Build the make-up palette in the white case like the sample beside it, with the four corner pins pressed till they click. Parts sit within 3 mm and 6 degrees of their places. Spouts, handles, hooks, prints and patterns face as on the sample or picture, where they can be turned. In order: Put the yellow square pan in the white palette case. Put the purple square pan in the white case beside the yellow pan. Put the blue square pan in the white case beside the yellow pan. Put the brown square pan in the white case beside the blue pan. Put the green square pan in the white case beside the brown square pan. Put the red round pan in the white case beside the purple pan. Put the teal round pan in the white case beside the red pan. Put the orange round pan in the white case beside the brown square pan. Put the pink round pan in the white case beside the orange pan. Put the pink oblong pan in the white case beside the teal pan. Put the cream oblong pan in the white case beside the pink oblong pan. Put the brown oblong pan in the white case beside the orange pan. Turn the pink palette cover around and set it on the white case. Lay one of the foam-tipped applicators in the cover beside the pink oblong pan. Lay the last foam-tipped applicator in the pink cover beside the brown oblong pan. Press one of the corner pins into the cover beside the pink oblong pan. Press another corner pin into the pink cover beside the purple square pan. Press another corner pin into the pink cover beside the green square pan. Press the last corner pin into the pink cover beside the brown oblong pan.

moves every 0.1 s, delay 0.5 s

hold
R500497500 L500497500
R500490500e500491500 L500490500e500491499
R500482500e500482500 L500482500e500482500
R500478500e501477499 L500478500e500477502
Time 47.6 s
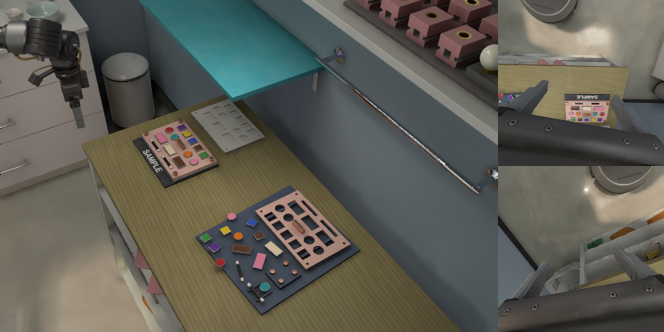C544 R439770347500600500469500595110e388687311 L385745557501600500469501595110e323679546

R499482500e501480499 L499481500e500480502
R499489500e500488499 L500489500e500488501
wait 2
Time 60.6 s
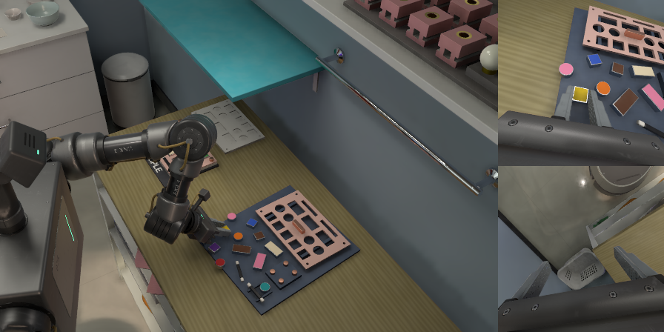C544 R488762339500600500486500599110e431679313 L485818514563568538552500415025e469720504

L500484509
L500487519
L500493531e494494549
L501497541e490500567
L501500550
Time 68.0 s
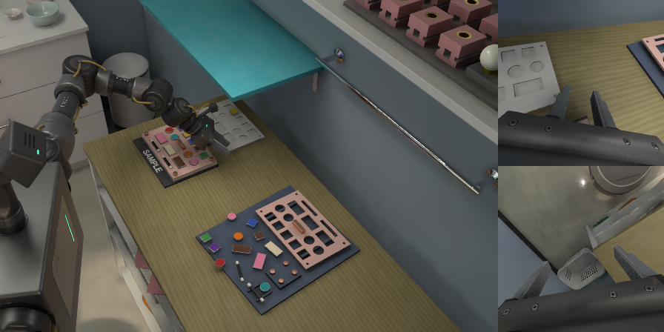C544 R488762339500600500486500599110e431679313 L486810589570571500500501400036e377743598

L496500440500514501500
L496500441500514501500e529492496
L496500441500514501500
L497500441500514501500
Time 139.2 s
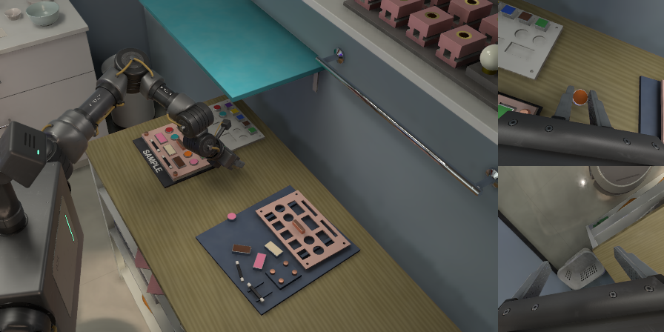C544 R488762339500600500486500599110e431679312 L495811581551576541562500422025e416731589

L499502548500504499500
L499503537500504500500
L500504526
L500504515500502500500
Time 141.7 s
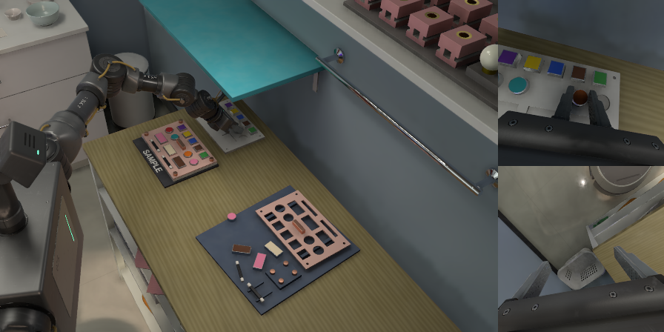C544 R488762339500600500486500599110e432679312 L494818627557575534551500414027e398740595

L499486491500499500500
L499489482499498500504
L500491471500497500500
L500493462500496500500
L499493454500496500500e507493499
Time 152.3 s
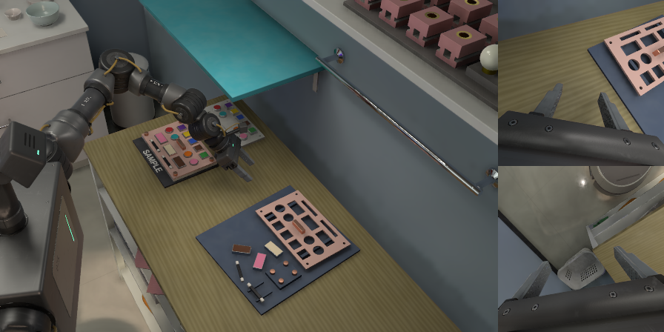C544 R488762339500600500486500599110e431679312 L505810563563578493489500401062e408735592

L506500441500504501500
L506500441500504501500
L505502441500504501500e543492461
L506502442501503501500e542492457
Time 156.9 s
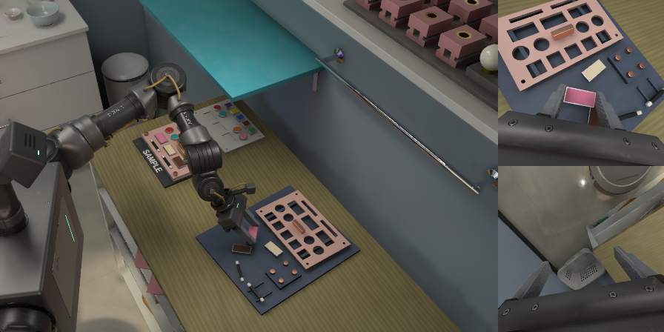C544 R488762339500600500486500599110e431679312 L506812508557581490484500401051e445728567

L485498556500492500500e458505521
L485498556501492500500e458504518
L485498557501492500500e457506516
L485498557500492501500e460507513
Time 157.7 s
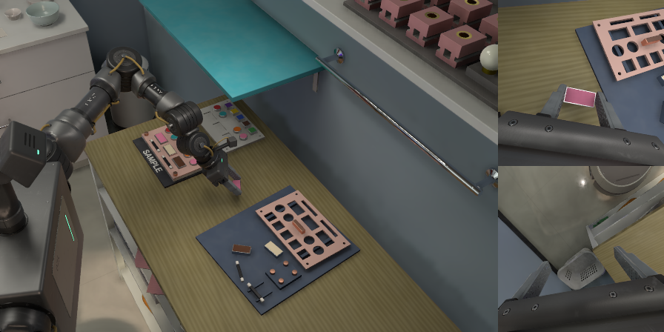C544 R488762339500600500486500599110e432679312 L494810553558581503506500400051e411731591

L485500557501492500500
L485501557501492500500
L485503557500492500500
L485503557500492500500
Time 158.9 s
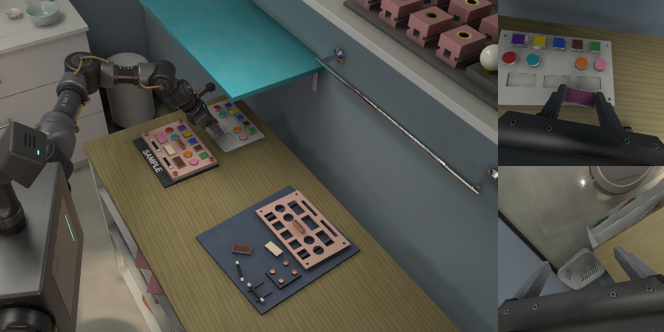C544 R488762339500600500486500599110e431679312 L477811622554582521537500407051e380740597

L497503511
hold
hold
hold
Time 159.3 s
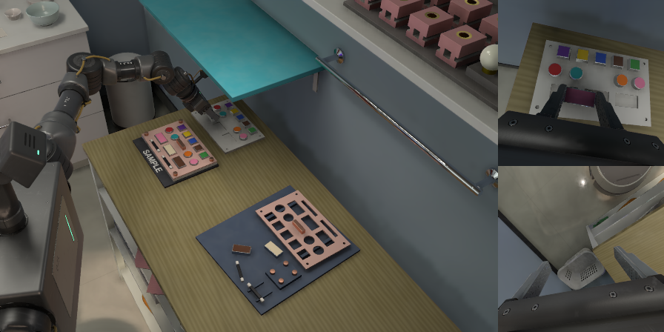C544 R488762339500600500486500599110e431679312 L472812642551582527547500411051e381740597

hold
L499503499501500500500
L499506499
L499509500
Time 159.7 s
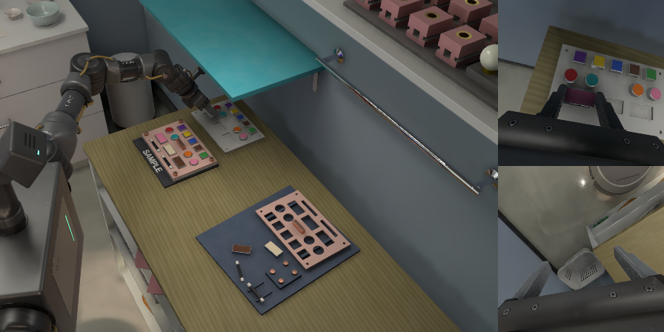C544 R488762339500600500486500599110e431679312 L470813648550582529551500414051e383741597

L500509500500501499500
L500509500
L499507500
L500504500
hold
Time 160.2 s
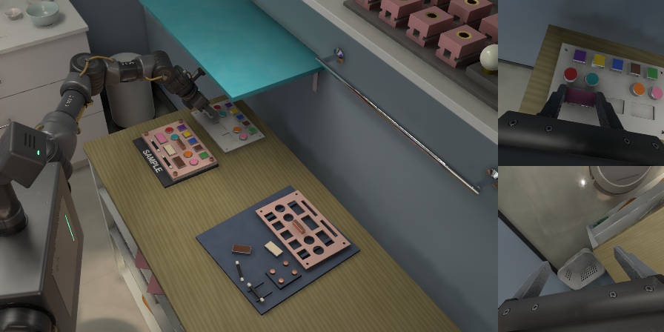C544 R488762339500600500486500599110e431679312 L470814648550581530551501414051e383741597

hold
hold
L500500500500500500510
L500500500500500500507
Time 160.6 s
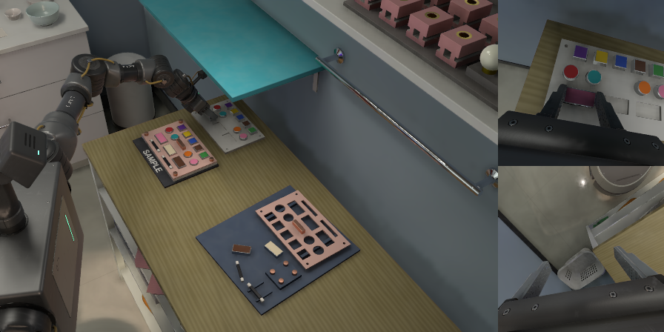C544 R488762339500600500486500599110e431679312 L470818648551581530550500414051e383742597

hold
hold
L500496500
L500490500
L501486495500499500500
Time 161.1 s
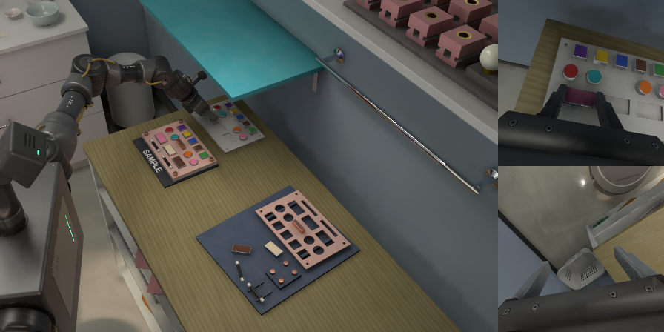C544 R488762339500600500486500599110e431679312 L470818648551581530550500414055e383742597

L504487487
L509491475500499500504
L513494464500498500500
L516495454
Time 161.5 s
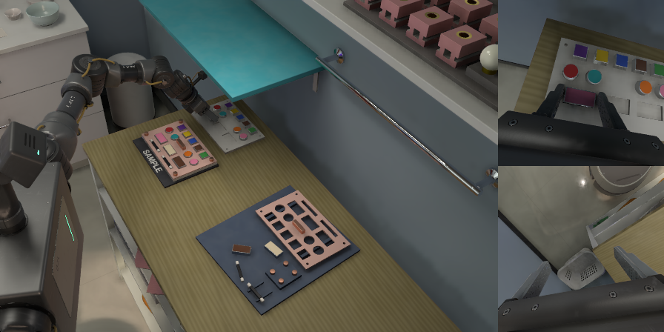C544 R488762339500600500486500599110e431679312 L470818648551581530550500414058e383742597

L518495448500498500500
L520495444500498500500
L521495443500498500500e520491497
L521496443499498500500e526489497
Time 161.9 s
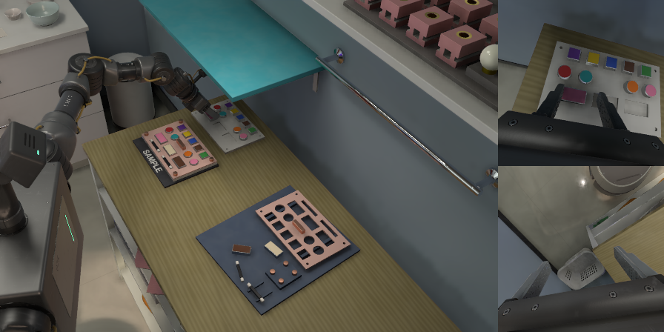C544 R488762339500600500486500599110e431679312 L471813643550581530551500414059e382741597

L520497443e531488496
L519499443500498501500e537489493
L519500444500498501500
L520500444
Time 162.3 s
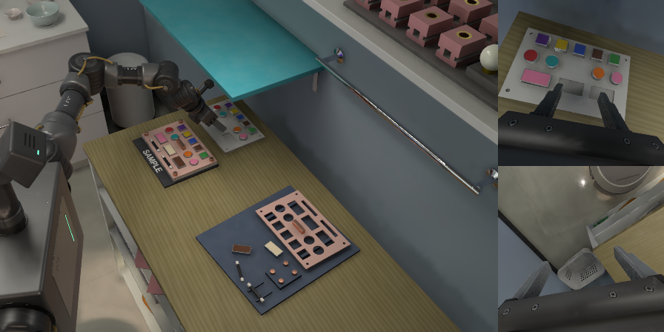C544 R488762339500600500486500599110e431679312 L478811623549581532554500416062e383740597

L520500444500498500500
L521500443500498500500
L520500444500498500500e555489474
L520500444499498500500e556489469
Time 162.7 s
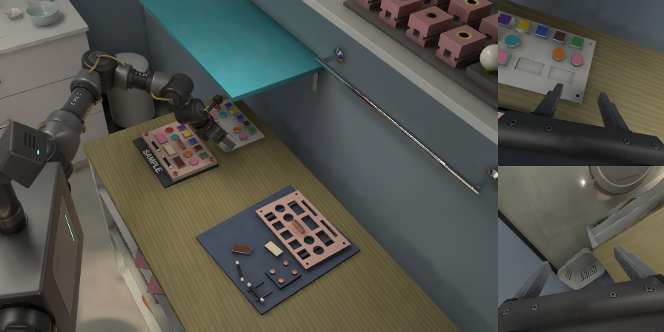C544 R488762339500600500486500599110e432679312 L486810600549581533556500417062e395736596

L520499443500498500500e557489463
L520499443500498500500e556486457
L520500443500498500500e554480450
L520499443500498500500e550478445
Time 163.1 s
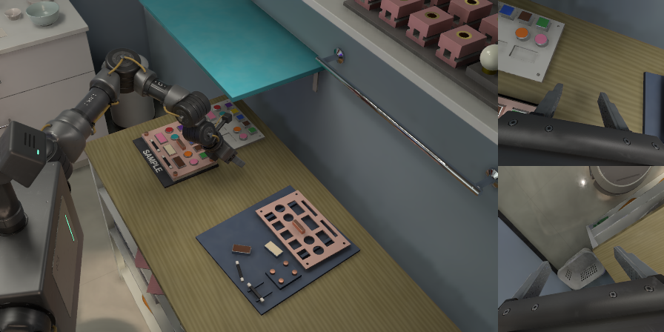C544 R488762339500600500486500599110e432679312 L494810578548581534558500419062e415732589

L520499444500498501500e545483443
L520500444499498501500e540486440
L520502444499497500500e535487438
L520503444
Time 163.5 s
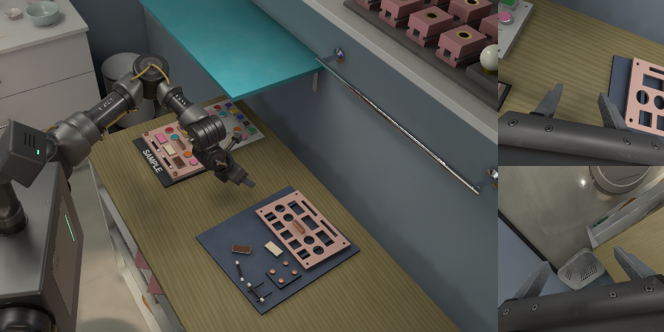C544 R488762339500600500486500599110e432679312 L501810555547581535560500420062e437728575

L520502443500498500500e526497438
L518503446500498500500e521497439
L516503453500498500500e515499447
L513502463
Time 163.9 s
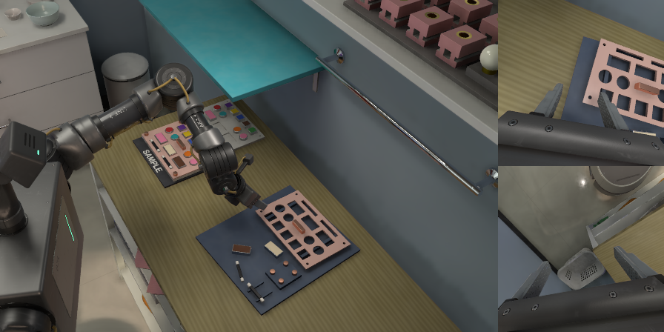C544 R488762339500600500486500599110e432679312 L509810533545581537563500422062e455720552

L509501474500499500500
L505501485500499500500
L502501493
hold
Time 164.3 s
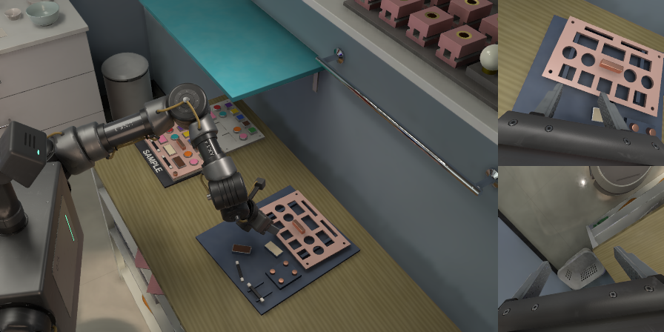C544 R488762339500600500486500599110e432679312 L517811510544581538565500424062e466718528

hold
hold
hold
hold
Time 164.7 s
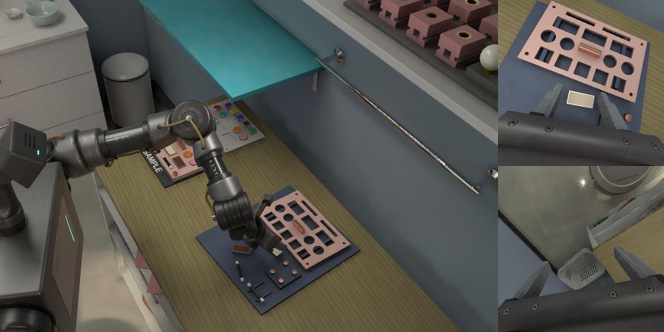C544 R488762339500600500486500599110e432679312 L521812499543581539567500425062e469720515

L500499501
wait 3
L500505499
L500509499
L500513499
L500513500
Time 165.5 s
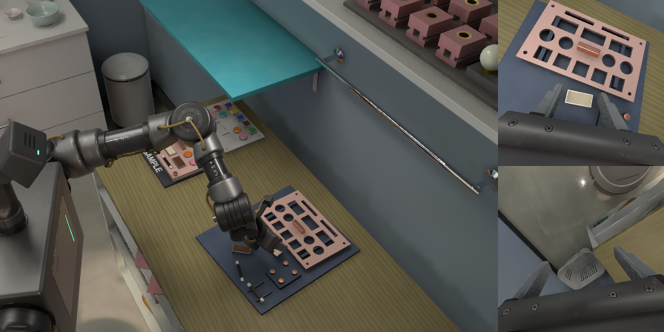C544 R488762339500600500486500599110e432679312 L521812498543581539567500425062e469720515

L500511500
L500507500
hold
hold
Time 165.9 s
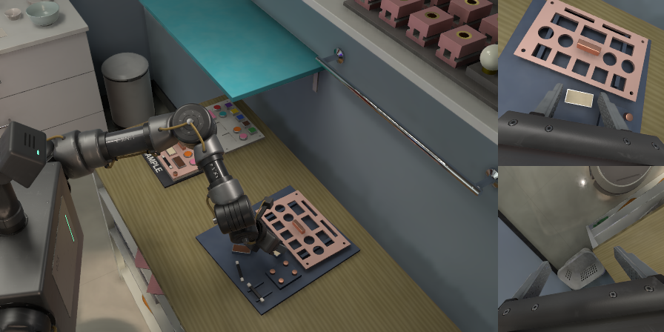C544 R488762339500600500486500599110e432679312 L521814498543581539567500425062e469721514

hold
L500500500500501500494
hold
L500500501500500500500
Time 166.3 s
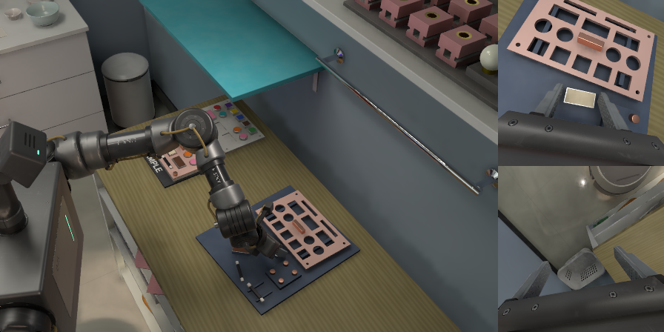C544 R488762339500600500486500599110e432679312 L521818498543581539567500425062e470725514

L500500501500500500494
hold
L500500500500500500494
hold
L499500500500500500494
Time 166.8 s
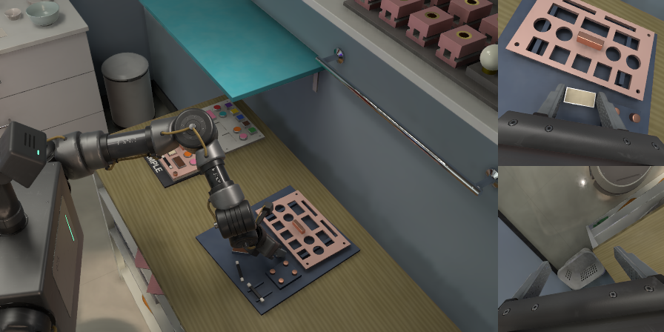C544 R488762339500600500486500599110e432679312 L521818498544581538566500425056e470725514

L499495500
L500486500
L499481504
L496482512
L492489524500501500500
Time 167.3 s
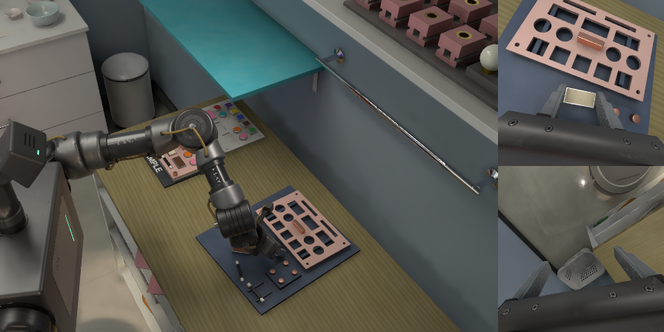C544 R488762339500600500486500599110e432679312 L521818498544581538566500425051e470725514

L488495536500502500500
L486499545500502500500e486491544
L483501551500502500500e482492549
L482500554500502500500e479494550
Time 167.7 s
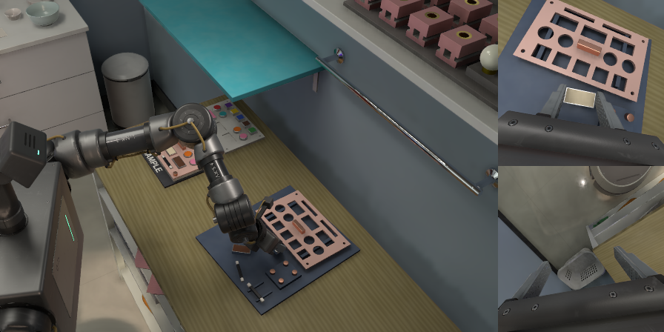C544 R488762339500600500486500599110e432679312 L521813499544581538566500425051e469722515

L481499555500502500500
L482500555500502501500e470504557
L482500556500502501500e465509559
L482501556500502500500e460513559
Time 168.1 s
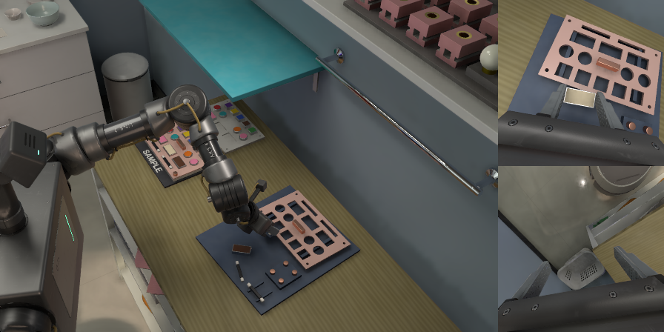C544 R488762339500600500486500599110e432679312 L516811514545581537564500423051e465718529

L482500555e456516556
L481500556500502500500e451518553
L482500556500502500500e446520550
L482500555500502500500e446519543
